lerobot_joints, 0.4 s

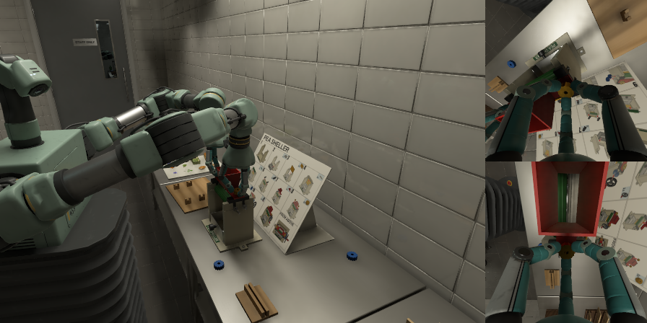R joints 113 2 -107 67 -87 95 -135, 540 58 198, -3 12 -99, 97 -23 -6, 20, tips 0 -18 146, 16 9 147, -15 9 147. L joints 109 45 -96 101 -106 104 126, 499 209 198, 4 -14 -99, -22 96 -15, 19, tips 0 17 146, 15 -9 146, -17 -9 146. Torso joints 391. Base. Camera 428 -771 618, 14 92 -37, 99 -16 -2
{"right_j1.pos": 112.5, "right_j2.pos": 2.2, "right_j3.pos": -107.1, "right_j4.pos": 67.4, "right_j5.pos": -86.7, "right_j6.pos": 95.2, "right_j7.pos": -135.1, "right_grip.pos": 14, "right_thumb_x.pos": 0.0, "right_thumb_y.pos": -17.9, "right_thumb_z.pos": 145.9, "right_index_x.pos": 15.8, "right_index_y.pos": 9.0, "right_index_z.pos": 146.5, "right_middle_x.pos": -14.9, "right_middle_y.pos": 8.9, "right_middle_z.pos": 146.8, "left_j1.pos": 109.3, "left_j2.pos": 45.0, "left_j3.pos": -96.3, "left_j4.pos": 101.4, "left_j5.pos": -105.8, "left_j6.pos": 104.5, "left_j7.pos": 126.4, "left_grip.pos": 14, "left_thumb_x.pos": 0.0, "left_thumb_y.pos": 16.8, "left_thumb_z.pos": 145.8, "left_index_x.pos": 15.0, "left_index_y.pos": -9.0, "left_index_z.pos": 145.8, "left_middle_x.pos": -16.6, "left_middle_y.pos": -9.2, "left_middle_z.pos": 146.0, "t1.pos": 391.1, "forward.pos": 0.0, "left.pos": 0.0, "turn_left.pos": 0.0}

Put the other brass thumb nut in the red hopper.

{"right_j1.pos": 109.5, "right_j2.pos": 6.7, "right_j3.pos": -103.6, "right_j4.pos": 69.4, "right_j5.pos": -83.6, "right_j6.pos": 90.9, "right_j7.pos": -106.0, "right_grip.pos": 3, "right_thumb_x.pos": 1.0, "right_thumb_y.pos": -8.1, "right_thumb_z.pos": 141.1, "right_index_x.pos": -0.2, "right_index_y.pos": 0.0, "right_index_z.pos": 137.5, "right_middle_x.pos": 0.2, "right_middle_y.pos": 1.9, "right_middle_z.pos": 138.8, "left_j1.pos": 106.8, "left_j2.pos": 49.3, "left_j3.pos": -93.8, "left_j4.pos": 102.8, "left_j5.pos": -101.9, "left_j6.pos": 97.9, "left_j7.pos": 101.6, "left_grip.pos": 3, "left_thumb_x.pos": -1.0, "left_thumb_y.pos": 6.8, "left_thumb_z.pos": 141.8, "left_index_x.pos": 2.9, "left_index_y.pos": -2.0, "left_index_z.pos": 139.8, "left_middle_x.pos": -2.2, "left_middle_y.pos": -1.5, "left_middle_z.pos": 138.5, "t1.pos": 391.0, "forward.pos": 0.0, "left.pos": 0.0, "turn_left.pos": 0.0}
